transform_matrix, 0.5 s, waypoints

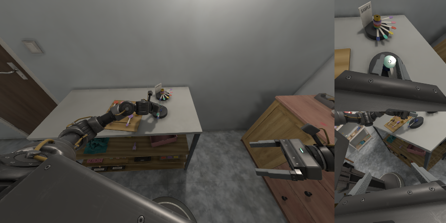R 381 -203 247, -6 83 -56, 97 -9 -24, 110. L 659 297 83, 81 -9 -58, -12 -99 -2, 32. Camera 126 29 630, 65 25 -72, 36 -93 0
right matrix: 0.251 0.966 -0.062 0.381 0.556 -0.091 0.826 -0.203 0.792 -0.242 -0.560 0.247; gripper: 0.110
left matrix: 0.574 -0.124 0.810 0.659 -0.086 -0.992 -0.091 0.297 0.814 -0.017 -0.580 0.083; gripper: 0.032

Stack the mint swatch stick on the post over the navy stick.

right matrix: 0.251 0.966 -0.062 0.381 0.556 -0.092 0.826 -0.202 0.792 -0.241 -0.560 0.247
left matrix: 0.555 -0.122 0.823 0.659 -0.091 -0.992 -0.086 0.297 0.827 -0.027 -0.562 0.070; gripper: 0.026
